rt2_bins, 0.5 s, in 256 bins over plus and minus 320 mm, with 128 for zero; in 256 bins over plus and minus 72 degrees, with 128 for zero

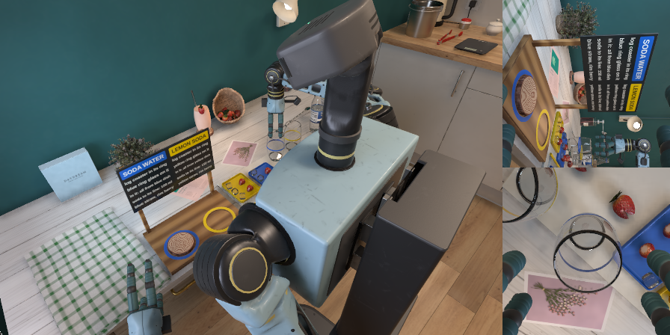R 502 -401 163, 0 0 -100, -63 78 0, 88, tips 19 -52 131, 19 52 131, -19 53 131, -19 -52 131. L 312 308 166, 86 -51 -7, 3 -8 100, 112, tips 19 66 131, 19 -66 131, -19 -66 131, -19 66 131. Base. Camera -126 384 823, 53 -54 -65, -73 -68 -4

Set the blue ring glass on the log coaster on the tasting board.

0 127 128 113 128 128 128 53 128 128 128 128 128 128 128 128 128 128 128 128 128 128 128 128 128 128 0 128 128 128 128 128 128 128 128 128 128 128 128 128 128 128
